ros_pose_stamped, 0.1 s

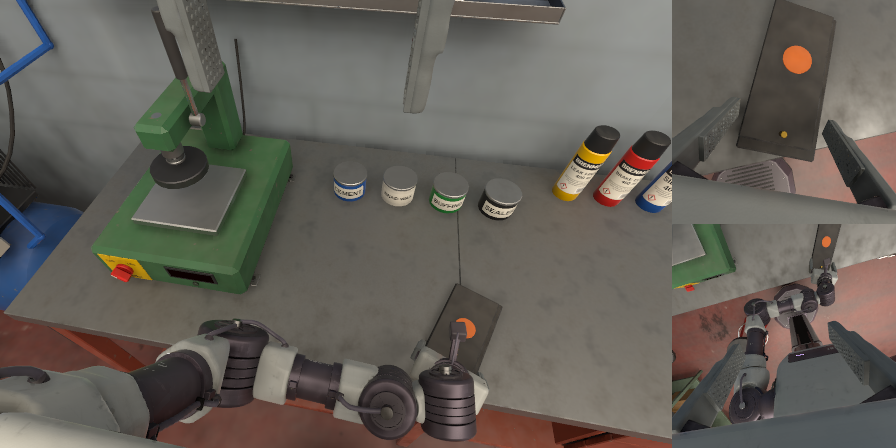R 303 60 1507, 0 0 -100, 0 -100 0, 104. L 378 -160 906, 53 -22 -82, -38 -92 0, 104. Camera 128 13 1605, 61 11 -78, 18 -98 0
right_pose: {position: {x: 0.3029, y: 0.0601, z: 1.5067}, orientation: {x: 1.000, y: 0.000, z: -0.001, w: 0.001}}
right_gripper: {position: 0.1040}
left_pose: {position: {x: 0.3784, y: -0.1600, z: 0.9060}, orientation: {x: 0.936, y: -0.186, z: 0.292, w: 0.059}}
left_gripper: {position: 0.1040}

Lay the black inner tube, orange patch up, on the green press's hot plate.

right_pose: {position: {x: 0.3029, y: 0.0601, z: 1.5067}, orientation: {x: 1.000, y: 0.000, z: 0.000, w: 0.001}}
left_pose: {position: {x: 0.3783, y: -0.1592, z: 0.8924}, orientation: {x: 0.936, y: -0.186, z: 0.292, w: 0.059}}
